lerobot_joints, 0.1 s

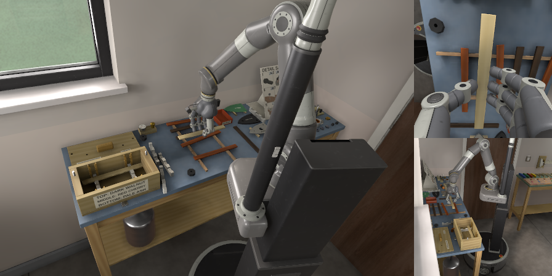R joints -27 17 6 124 -15 43 1, 436 232 130, 4 2 -100, 92 39 4, 17, tips 0 -22 176, 30 20 178, 0 19 179, -30 18 179. Torso joints 820. Base. Camera -500 416 866, 75 -17 -63, -13 -99 11
{"j1.pos": -26.6, "j2.pos": 16.8, "j3.pos": 5.9, "j4.pos": 123.8, "j5.pos": -14.7, "j6.pos": 43.1, "j7.pos": 1.0, "grip.pos": 11, "thumb_x.pos": 0.0, "thumb_y.pos": -22.1, "thumb_z.pos": 175.8, "index_x.pos": 30.3, "index_y.pos": 19.9, "index_z.pos": 178.2, "middle_x.pos": 0.0, "middle_y.pos": 18.6, "middle_z.pos": 178.7, "ring_x.pos": -30.3, "ring_y.pos": 18.0, "ring_z.pos": 178.5, "t1.pos": 819.7, "forward.pos": 0.0, "left.pos": 0.0, "turn_left.pos": 0.0}

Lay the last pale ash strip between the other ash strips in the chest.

{"j1.pos": -31.9, "j2.pos": 16.4, "j3.pos": 7.4, "j4.pos": 121.5, "j5.pos": -16.5, "j6.pos": 47.4, "j7.pos": 6.6, "grip.pos": 2, "thumb_x.pos": 0.0, "thumb_y.pos": -13.9, "thumb_z.pos": 172.9, "index_x.pos": 30.3, "index_y.pos": 16.7, "index_z.pos": 177.3, "middle_x.pos": 0.0, "middle_y.pos": 12.8, "middle_z.pos": 176.6, "ring_x.pos": -30.3, "ring_y.pos": 14.1, "ring_z.pos": 177.2, "t1.pos": 819.6, "forward.pos": 0.0, "left.pos": 0.0, "turn_left.pos": 0.0}
